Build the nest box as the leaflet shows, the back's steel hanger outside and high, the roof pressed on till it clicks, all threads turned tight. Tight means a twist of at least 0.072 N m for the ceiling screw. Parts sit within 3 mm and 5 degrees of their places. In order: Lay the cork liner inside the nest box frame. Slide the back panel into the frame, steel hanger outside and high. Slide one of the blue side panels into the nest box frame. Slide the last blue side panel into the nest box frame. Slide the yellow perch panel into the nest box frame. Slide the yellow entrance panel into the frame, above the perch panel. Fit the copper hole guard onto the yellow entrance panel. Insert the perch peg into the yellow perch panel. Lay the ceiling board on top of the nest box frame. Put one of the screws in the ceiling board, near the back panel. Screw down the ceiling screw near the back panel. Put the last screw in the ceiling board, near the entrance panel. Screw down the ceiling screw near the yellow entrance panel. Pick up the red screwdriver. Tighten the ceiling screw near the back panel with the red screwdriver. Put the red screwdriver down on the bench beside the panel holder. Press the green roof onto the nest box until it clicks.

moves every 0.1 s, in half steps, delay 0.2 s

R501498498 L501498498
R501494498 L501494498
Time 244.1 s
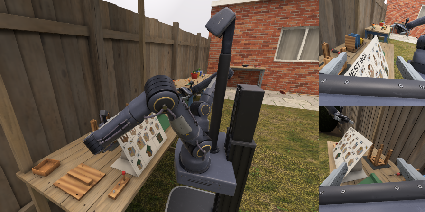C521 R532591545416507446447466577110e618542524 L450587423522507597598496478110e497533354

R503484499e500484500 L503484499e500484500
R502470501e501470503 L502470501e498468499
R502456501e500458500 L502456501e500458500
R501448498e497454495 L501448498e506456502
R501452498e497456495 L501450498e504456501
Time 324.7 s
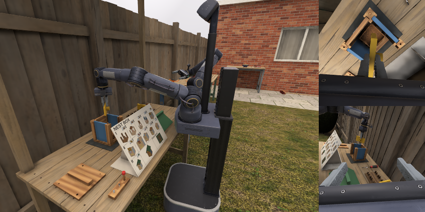C521 R539562619417507445446466577110e624513599 L403596496500600500598500518011e467537453

L534508486500536500500
L534508486500536500500
L534508486500536500500
L532508487500536500500
L529506488501532498500
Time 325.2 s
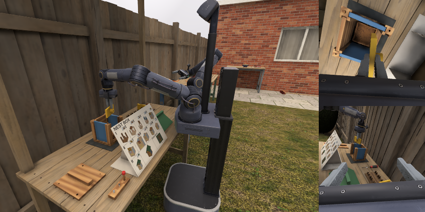C521 R539562619417507445446466577110e624513599 L412599493500600500599500483011e471534443

L524504491501524498500
L519502494500518500500
L510502495500510500500
hold
hold
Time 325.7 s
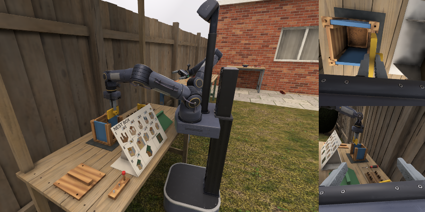C521 R539562619417507445446466577110e624513599 L418601491500600500591500460011e474532437

hold
L504512501
L506526502
L504526501502500501500
L503520499
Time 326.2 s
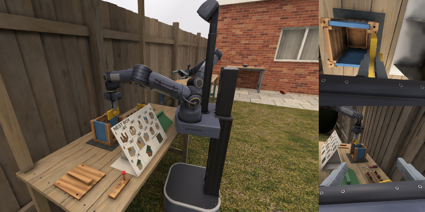C521 R539562619417507445446466577110e624513599 L418603491500600500591500459011e474533437

L501514498
L501514498
L501514498
L503512499
L503508499
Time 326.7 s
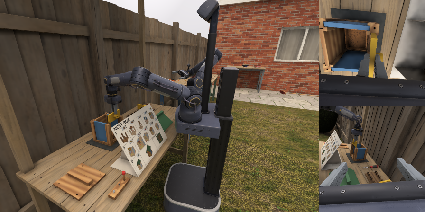C521 R539562619417507445446466577110e624513599 L418608491500600500591500459011e473535436

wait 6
L503498499
hold
hold
L502522501
L502548501
L503566499
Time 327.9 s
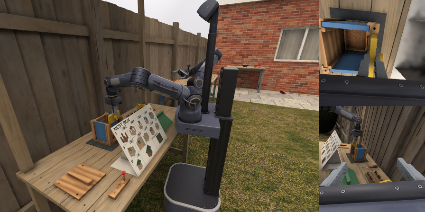C521 R539562619417507445446466577110e624513599 L418610491500600500591500459011e472536436

L503572499
L503572499
L503574499
L503570499
L503564499500500500500
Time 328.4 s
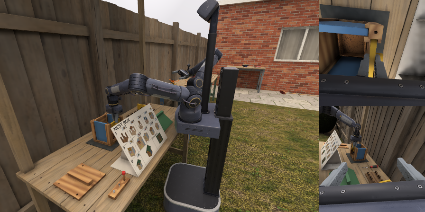C521 R539562619417507445446466577110e624513599 L418627491500600500591500459011e469544436

L503548499
L503534499
L503524499
L503520499500500500522
hold
